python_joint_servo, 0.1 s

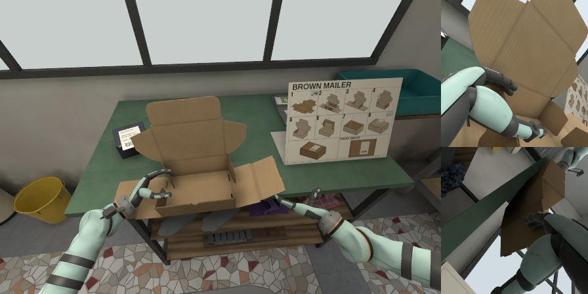R joints 2 71 -46 113 -102 -39 81, 410 -286 895, 100 -7 -1, 7 100 -1, 81, tips 13 -31 89, 18 110 90, 4 111 91. L joints 6 24 -13 97 124 -42 5, 445 107 922, 1 -100 -4, -99 -1 -11, 63, tips 20 -3 105, 18 -79 106, 8 -78 106. Torso joints 283. Base. Head -6 41. Camera 115 -11 1412, 69 -8 -72, -11 -99 1
right.servo_j([0.027, 1.238, -0.810, 1.979, -1.781, -0.678, 1.422])
right.gripper.move(0.081)
right.move_thumb(0.013, -0.031, 0.089)
right.move_index(0.018, 0.110, 0.090)
right.move_middle(0.004, 0.111, 0.091)
left.servo_j([0.097, 0.411, -0.223, 1.700, 2.167, -0.736, 0.094])
left.gripper.move(0.063)
left.move_thumb(0.020, -0.003, 0.105)
left.move_index(0.018, -0.079, 0.106)
left.move_middle(0.008, -0.078, 0.106)
torso.move(0.283)
base.move(0.000, 0.000, 0.000)
head.move(-0.108, 0.722)

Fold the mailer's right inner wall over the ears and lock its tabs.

right.servo_j([0.028, 1.229, -0.727, 2.085, -1.639, -0.556, 1.224])
right.move_middle(0.004, 0.110, 0.091)
left.servo_j([0.094, 0.397, -0.217, 1.679, 2.183, -0.749, 0.079])
left.gripper.move(0.067)
left.move_thumb(0.013, -0.001, 0.105)
left.move_index(0.018, -0.079, 0.105)
left.move_middle(0.004, -0.080, 0.106)
